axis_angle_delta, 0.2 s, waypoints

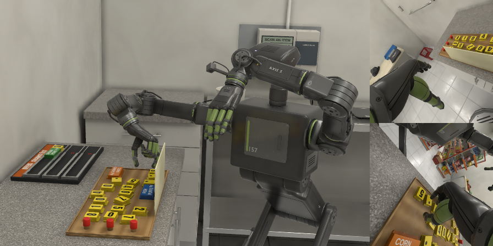R 383 -313 56, 31 16 -94, -45 89 0, 27, tips 15 18 124, 15 76 125, 7 43 74, -10 40 66, -21 39 60. L 427 -9 238, 0 0 -100, -100 0 0, 96, tips 15 12 123, 21 -106 124, 4 -106 125, -13 -107 122, -28 -104 102. Base. Camera 1713 714 671, -81 -53 -27, -55 83 3

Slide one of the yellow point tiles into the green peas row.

right position: 0.0 3.0 -0.5; rotation: 0.11 -0.16 0.98 12.9; gripper: 2.7; thumb: 0.0 0.1 0.0; index: 0.0 0.0 0.0; middle: 0.0 0.0 -0.1; ring: 0.0 0.0 0.0; little: 0.0 0.0 0.0
left position: 0.0 0.0 -0.1
base: 0.0 0.0 0.0
